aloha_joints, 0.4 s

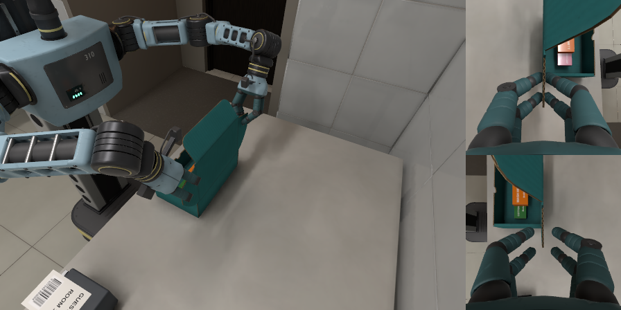R joints 102 34 -89 57 -61 87 -155, 606 -165 212, 5 47 -88, 100 0 6, 25, tips 19 -21 131, 19 21 131, -19 20 131, -19 -20 131. L joints 97 31 -85 55 -65 88 -154, 605 151 185, 0 -47 -88, -100 0 0, 0, tips 19 7 130, 19 -6 130, -19 -7 130, -19 7 131. Torso joints 583. Base. Camera 864 -432 684, -31 62 -72, 88 48 4
[1.698, 0.537, -1.486, 0.958, -1.127, 1.539, -2.681, 0.00, 0.019, 0.007, 0.130, 0.019, -0.006, 0.130, -0.019, -0.007, 0.130, -0.019, 0.007, 0.131, 1.785, 0.587, -1.557, 0.998, -1.071, 1.517, -2.707, 0.23, 0.019, -0.021, 0.131, 0.019, 0.021, 0.131, -0.019, 0.020, 0.131, -0.019, -0.020, 0.131, 0.583, 0.000, 0.000, 0.000]

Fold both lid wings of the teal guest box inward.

[1.698, 0.537, -1.486, 0.959, -1.127, 1.539, -2.681, 0.00, 0.019, -0.007, 0.123, 0.019, 0.016, 0.117, -0.019, 0.015, 0.118, -0.019, -0.016, 0.117, 1.774, 0.575, -1.559, 0.992, -1.071, 1.510, -2.704, 0.22, 0.019, -0.020, 0.131, 0.019, 0.020, 0.131, -0.019, 0.019, 0.131, -0.019, -0.020, 0.131, 0.583, 0.000, 0.000, 0.000]
